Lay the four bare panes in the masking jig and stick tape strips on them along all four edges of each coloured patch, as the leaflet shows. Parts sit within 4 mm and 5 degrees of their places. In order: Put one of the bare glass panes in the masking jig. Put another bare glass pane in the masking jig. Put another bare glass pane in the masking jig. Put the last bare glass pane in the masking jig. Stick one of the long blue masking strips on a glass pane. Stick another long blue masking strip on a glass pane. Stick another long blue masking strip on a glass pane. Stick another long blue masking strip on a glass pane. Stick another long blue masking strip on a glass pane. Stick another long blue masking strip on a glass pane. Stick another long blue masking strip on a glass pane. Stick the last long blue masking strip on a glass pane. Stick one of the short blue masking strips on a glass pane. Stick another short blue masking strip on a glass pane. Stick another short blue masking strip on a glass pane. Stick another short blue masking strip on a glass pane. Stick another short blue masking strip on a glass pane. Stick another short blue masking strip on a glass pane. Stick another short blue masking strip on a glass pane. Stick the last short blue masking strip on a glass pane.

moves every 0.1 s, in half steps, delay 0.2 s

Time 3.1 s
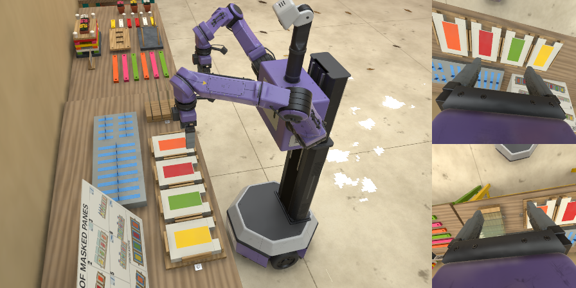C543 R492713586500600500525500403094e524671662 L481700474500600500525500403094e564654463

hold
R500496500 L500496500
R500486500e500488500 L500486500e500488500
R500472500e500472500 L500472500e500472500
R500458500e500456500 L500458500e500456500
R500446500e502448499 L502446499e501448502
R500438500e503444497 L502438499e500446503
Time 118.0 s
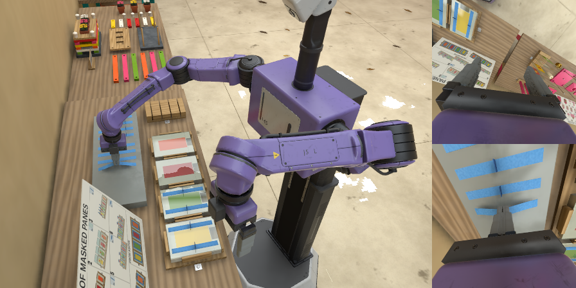C543 R406755498495600498597505523001e469682554 L512660354500600500549500413094e591618379

R580464484
R607484479
R626496477e519494552
R635500475e518496544
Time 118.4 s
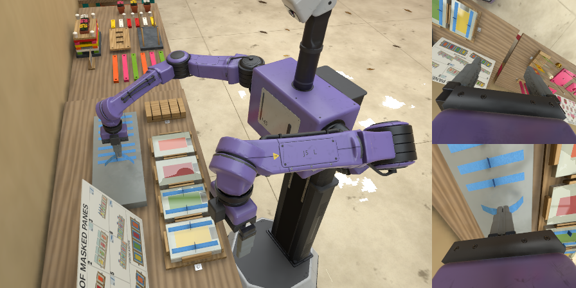C543 R415743496499600499597501523001e470677561 L512660353500600500549500413094e591618379

R636500473e516500536
R638498472e512496524
R638500472e508498516
R636500473e505498509
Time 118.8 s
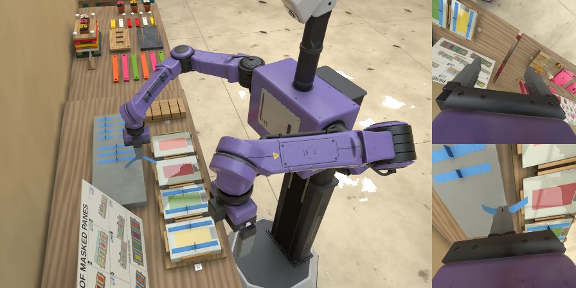C543 R438742491498600499597502523001e474676568 L512660353500600500549500413094e591618379

R627504475
R616510477
R586530481
R555548488
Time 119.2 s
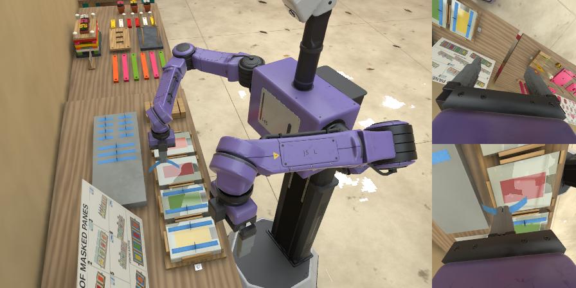C543 R459742487499600500597502523001e474676569 L512660353500600500549500413094e591618379

R527566496
R510572500e500532490
R503568500e500530490
R500556500e501528492
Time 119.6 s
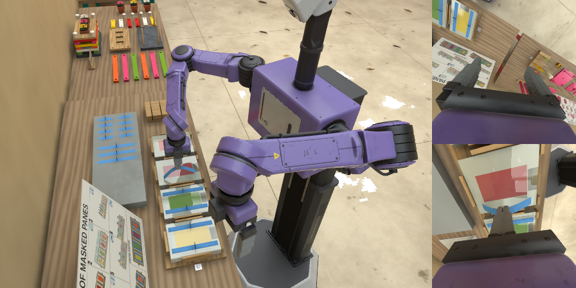C543 R471749485499600500597501523001e473678567 L512660353500600500549500413094e591618379

R500534500500500500500
hold
hold
hold
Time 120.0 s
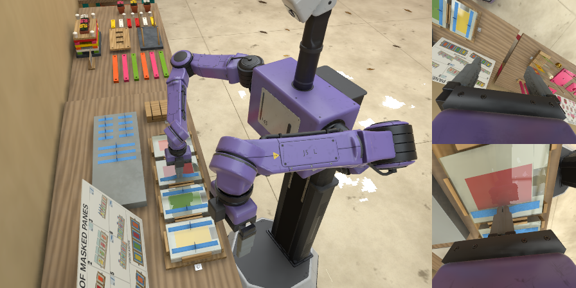C543 R471760485500600500597500523001e473682565 L512660353500600500549500413094e591618379

R503502500
R503504500
hold
R501504502
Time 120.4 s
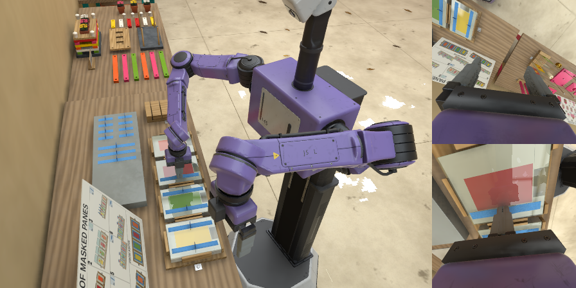C543 R471760485500600500597500523001e473683565 L512660353500600500549500413094e591618379

R500504500
R500502500500498500512
R500502500
R500504500
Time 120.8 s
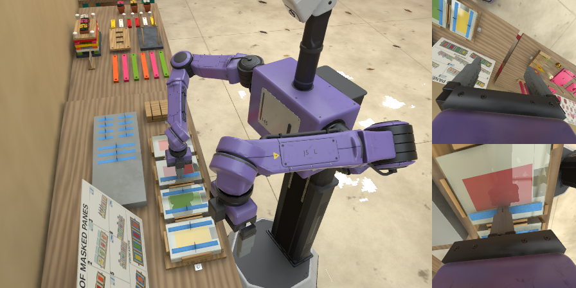C543 R471761485500600500597500523001e473683565 L512660353500600500549500413094e591618379

hold
R500504500
hold
R500502500
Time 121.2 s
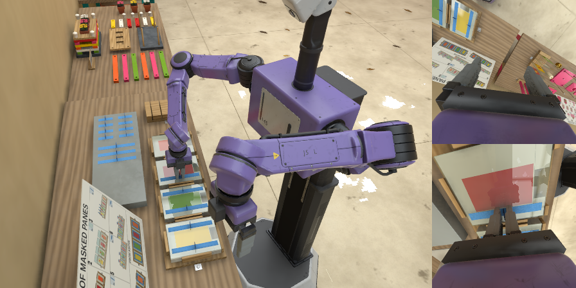C543 R471762485500600500597500524013e473683565 L512660353500600500549500413094e591618379

hold
hold
R500500500
R500498500500500500488
hold
